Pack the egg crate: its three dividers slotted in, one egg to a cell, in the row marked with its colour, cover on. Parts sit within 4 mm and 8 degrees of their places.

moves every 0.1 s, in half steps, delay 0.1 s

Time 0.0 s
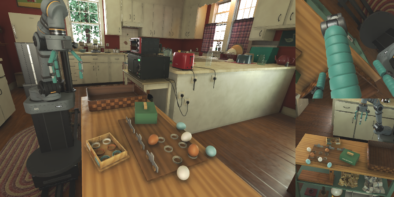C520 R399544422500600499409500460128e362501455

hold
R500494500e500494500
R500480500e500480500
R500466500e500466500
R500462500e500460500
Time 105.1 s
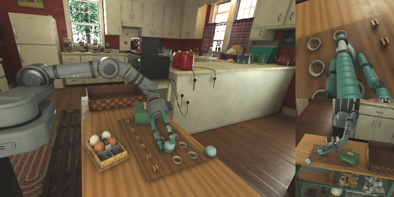C520 R527597376529559424429460442056e456527417

R495480513510494502507
R498478505519490507500
R505482491529486510500
R507484483535486512500
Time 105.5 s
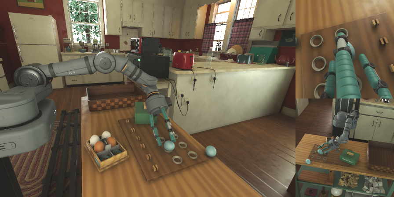C520 R527593378531567432434464434063e453520415

R505482482535484512497e488442443
R507482483535484512500
R507482483534484510500
R509482482534484510500
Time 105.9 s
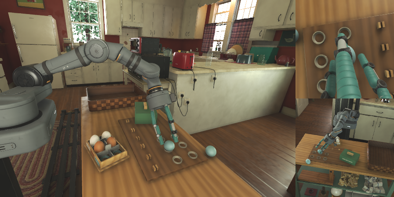C520 R528590374531584455445477419060e451508403

R507484483535484512500
R507484483535484512500
R507484481535484512496
R507484481535484512500
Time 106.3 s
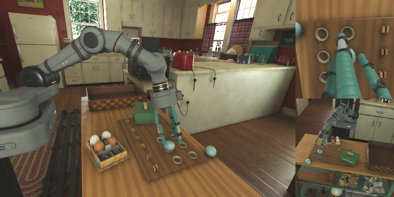C520 R530586370527594481457494410060e453498391

R507486483535482512495
R507486483535482512500
R507486481535484512500
R507488481536484511500
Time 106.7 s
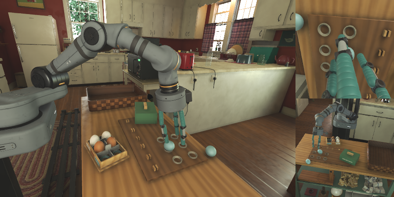C520 R531583366520598507468514406055e460496379

R507488481536484511500
R507494479535482512500
R507498479535482512500
R504512485535484512500
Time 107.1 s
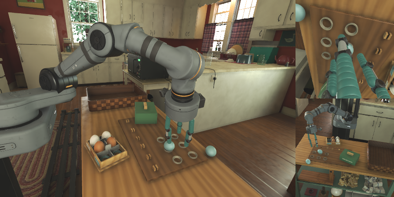C520 R532581362509594534478535409055e472498363

R501520493534484510500
R497526504534484510500
R495526509534484510500
R494526512534484510500
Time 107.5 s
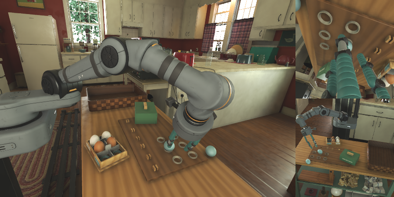C520 R532585361496583556485555418055e484508347

R495526513534486510500
R495524513535486512500
R495522513532486511500
R497514508520490506500
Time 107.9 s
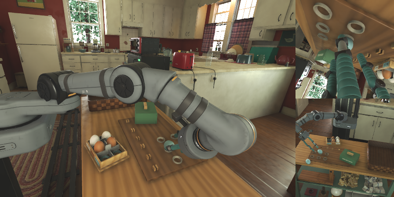C520 R531590364481565574488573433055e493522335

hold
hold
hold
hold
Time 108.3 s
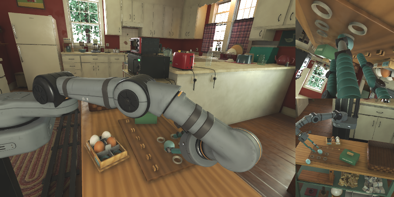C520 R531591365478560577489577437055e496529331

hold
R494510510502502499490
R489520519503502501485
R489524523
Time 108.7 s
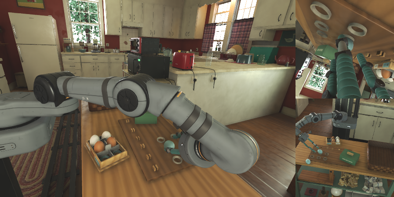C520 R530593366479559578488577438051e496528331

R493520519e494510520
R494512512
R496506506
hold
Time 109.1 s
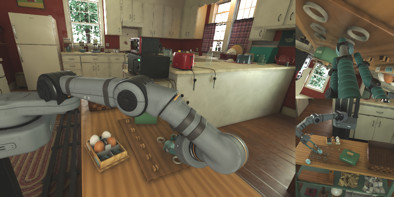C520 R529596369479559578488577438040e495530335

hold
R500500500500500500492
hold
hold
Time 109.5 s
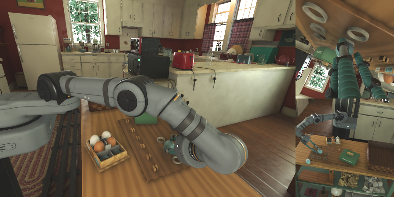C520 R529596369479559578488577438039e495530335

hold
R500502500500500500497
hold
hold
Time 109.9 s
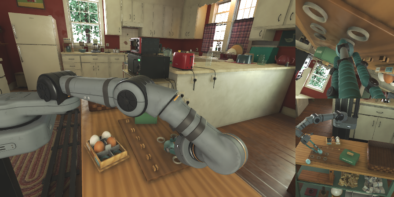C520 R529596369479559578488578438033e495530335

R496486500495500498496
R487472500489500496509
R467464500480500492490
R448466498471500490500
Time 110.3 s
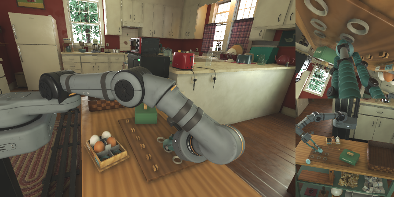C520 R527593369481563575489575434033e493525337

R437468497466500490509
R432472497466500490490
R431476495466500490497
R429476496464500490500
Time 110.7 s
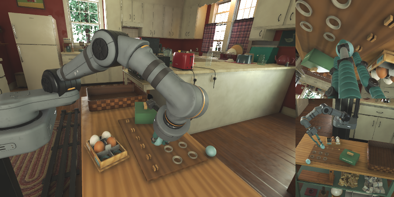C520 R513586369489581558494557418033e478504350

R429478496464500490490
R431480495466500490490
R431480495466500490490
R431482495464500490500
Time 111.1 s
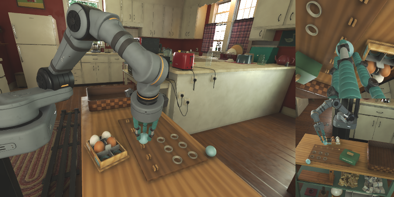C520 R498582368498593535498535406032e457487365

R429482494464500490510
R429484494466502490500
R430488494466502490500
R434492496467500491493
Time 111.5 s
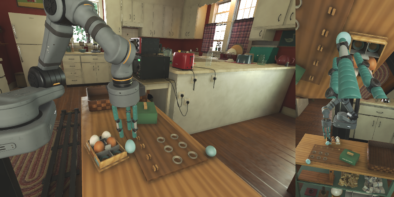C520 R483578367507599511499511401042e435476378

R454498497477500493500
hold
R499502498
R502502499499500503500
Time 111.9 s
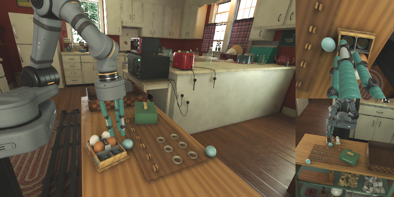C520 R475578366512599498499498400033e421471385

hold
hold
hold
hold
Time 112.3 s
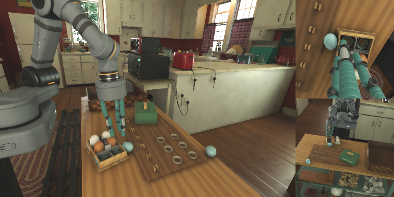C520 R475578366511599497499497400033e421471385

hold
hold
hold
hold
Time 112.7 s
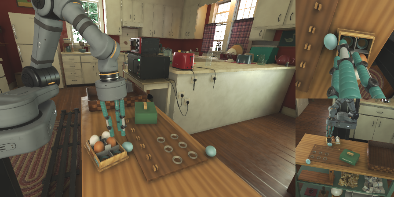C520 R475578366511599497499497400033e421471385

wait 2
R516500501501510502492
R533504500503520505481
R547526500504528509500
R551546500504532509500
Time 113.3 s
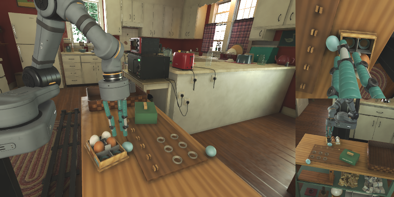C520 R479578366509600497492498400029e426473385

R547558500504532509500
R538562500503530507500
R522562500503522505500
R509556500503512501500
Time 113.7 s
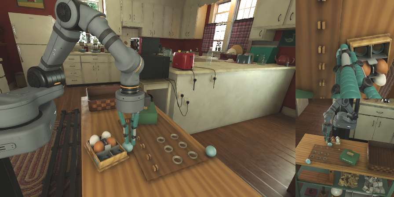C520 R488590366500600499469499405014e442481381

R501548502502506499500
R498540501
R500524500499500498500
R500508500
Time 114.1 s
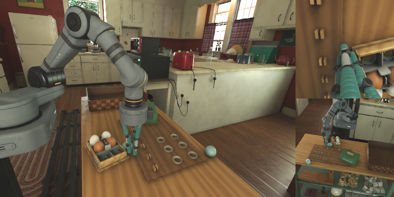C520 R490600366499600500463500407014e449487379

R496500506
R491498513
R487498519
R485500525
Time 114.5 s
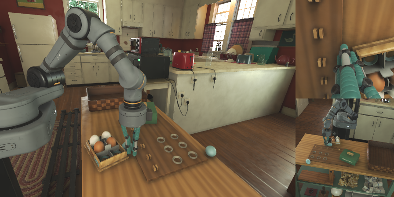C520 R489601368500600500463500407014e448487380

R485500529
R486500531
R486500531
R485500529
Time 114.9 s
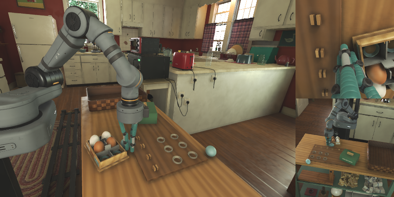C520 R486601374500600500463500407014e445486384

R485500529
R485500529
R485500529
R487500528e481502516
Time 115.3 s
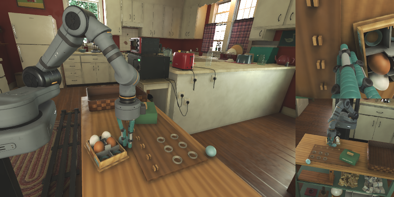C520 R483601380500600500463500407014e443485387

R487500528e481502516
R484500527
R487500524
R491498518
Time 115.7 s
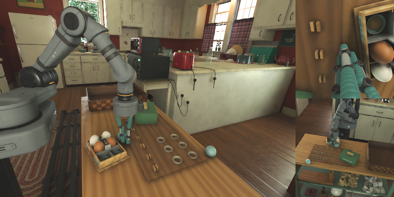C520 R480601386500600500463500407014e439485391

R499486507
R505472497
R507462492
R504460494
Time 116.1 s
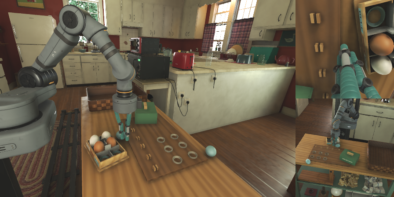C520 R479598388500600500463500407014e437483392

R502474499
R500492500
hold
hold
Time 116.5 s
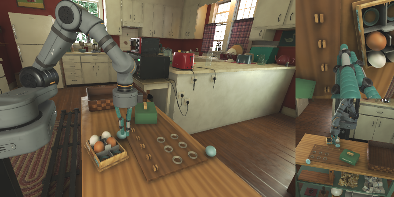C520 R480593388500600500463500407014e435480392

hold
hold
hold
R495496504498512496511
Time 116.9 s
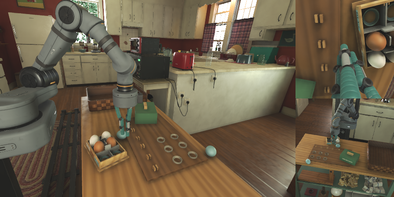C520 R479593387500600500463500407014e435480392

R492490511498522492523
R487490515497528490500
R486492513497530490528
R485496514497530490500
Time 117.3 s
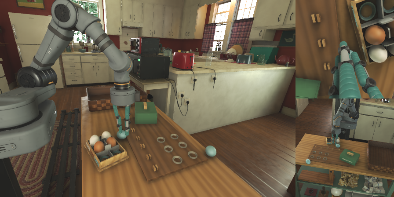C520 R478591389505600499451501413029e430479393

R485496516497530490524
R485496516497530490500
R485498516497528490512
R485498514497530490500
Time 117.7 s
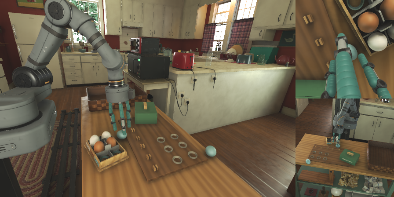C520 R475590393512599495433504426062e423477396

R485498514497532490500
R482500518497534490500
R484500517497534488500
R485502514496532491500
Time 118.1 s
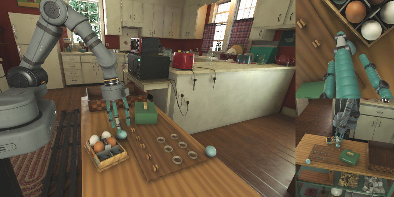C520 R471590396518598490418509443068e417476399

R488506512497528493500
R495506507499516494500
hold
R500498500500502500500
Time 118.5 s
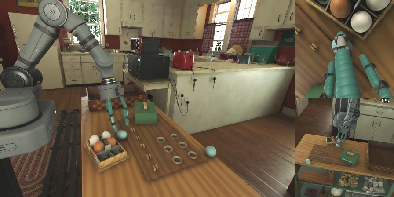C520 R469591399521596484409513460068e414477401

hold
hold
hold
R502516499500498500494
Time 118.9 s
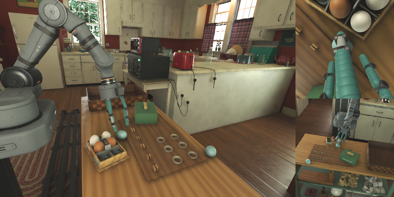C520 R469591399521596484409513460068e414477401

R505530497500498500490
R507534497
R510528497500498500492
R507526497
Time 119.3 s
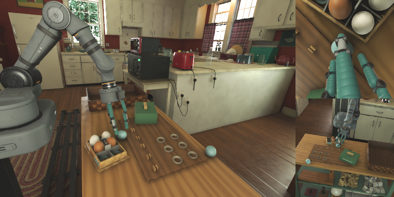C520 R470596398521596484410513460058e417479402

R505524497
R504516498
R502508499
hold
